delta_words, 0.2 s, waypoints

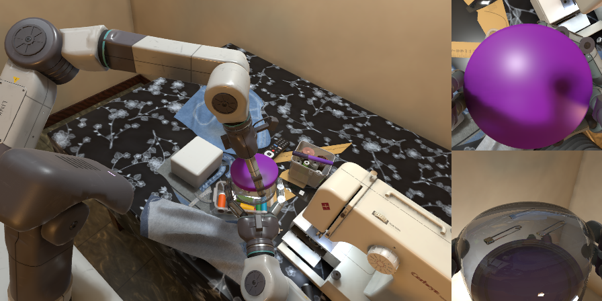R 129 575 425, -4 -8 100, -99 17 -2, 107, tips 0 -64 146, 12 60 147, -12 60 147. L 117 527 434, 35 94 0, 24 -9 -97, 110, tips 0 65 146, 12 -63 147, -12 -62 147. Camera 770, 7 73 68, 99 -10 0

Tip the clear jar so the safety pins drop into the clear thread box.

R right 0 cw 1 close 15t500527502i500478501m500478501 L right 1 near 1 tipnear 4 ccw 25 tipleft 2 close 15t500474502i500521502m500521502
